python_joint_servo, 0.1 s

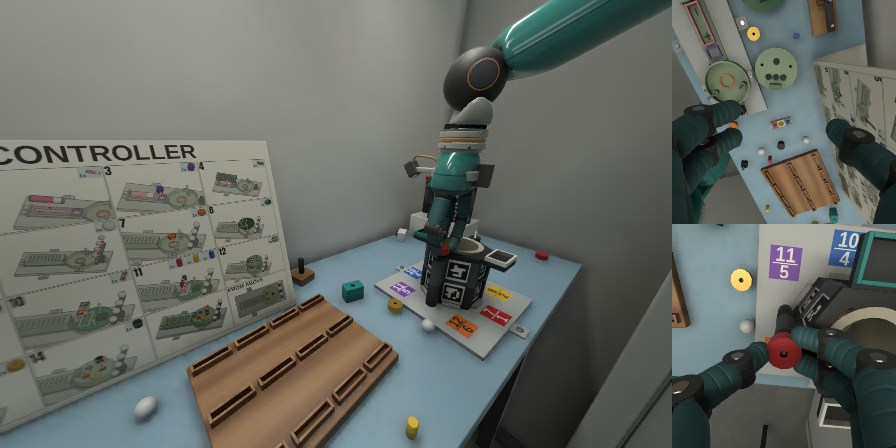R joints 61 115 -74 130 95 -60 122, 283 -432 130, 1 1 -100, -2 -100 -1, 15, tips 0 -18 145, 12 13 146, -12 14 146. L joints 102 59 -70 95 -77 97 29, 478 165 293, 0 0 -100, 87 -50 0, 62, tips 0 40 145, 12 -39 146, -12 -39 146. Torso joints 476. Base. Head -46 20. Camera 173 -67 290, 65 -67 -34, -72 -70 0
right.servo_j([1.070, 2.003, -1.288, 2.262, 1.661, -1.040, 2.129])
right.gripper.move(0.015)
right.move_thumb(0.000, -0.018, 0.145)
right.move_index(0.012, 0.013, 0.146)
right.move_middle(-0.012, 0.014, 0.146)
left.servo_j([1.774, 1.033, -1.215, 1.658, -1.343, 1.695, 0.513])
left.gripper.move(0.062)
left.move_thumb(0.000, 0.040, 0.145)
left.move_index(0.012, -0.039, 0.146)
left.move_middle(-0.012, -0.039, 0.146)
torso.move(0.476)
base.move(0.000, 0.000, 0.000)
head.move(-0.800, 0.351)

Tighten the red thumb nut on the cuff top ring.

right.servo_j([1.050, 2.007, -1.267, 2.266, 1.663, -1.038, 2.601])
right.gripper.move(0.000)
right.move_thumb(0.000, 0.001, 0.136)
right.move_index(0.012, -0.003, 0.139)
right.move_middle(-0.012, 0.000, 0.140)
left.servo_j([1.773, 1.034, -1.215, 1.659, -1.343, 1.694, 0.513])
left.gripper.move(0.063)
left.move_thumb(0.000, 0.041, 0.146)
left.move_middle(-0.012, -0.040, 0.146)
